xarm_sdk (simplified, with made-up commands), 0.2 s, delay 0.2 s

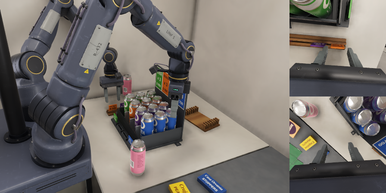R 462 -220 1040, 0 0 -100, 73 69 0, 55. L 428 204 905, -2 -11 -99, -99 15 0, 52. Base. Camera -62 -770 1467, 52 73 -45, 83 -56 4
right.set_servo_cartesian([462.4, -219.6, 1040.5, 180.0, 0.0, 133.5])
right.set_gripper_position(428)
left.set_servo_cartesian([427.6, 204.1, 904.8, 179.9, -6.3, -98.7])
left.set_gripper_position(400)
base.move(0.0, 0.0, 0.0)

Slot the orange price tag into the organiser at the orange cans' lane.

right.set_servo_cartesian([462.5, -219.6, 1040.5, 179.9, 0.0, 133.5])
left.set_servo_cartesian([426.9, 204.4, 871.4, 179.9, -6.3, -98.7])
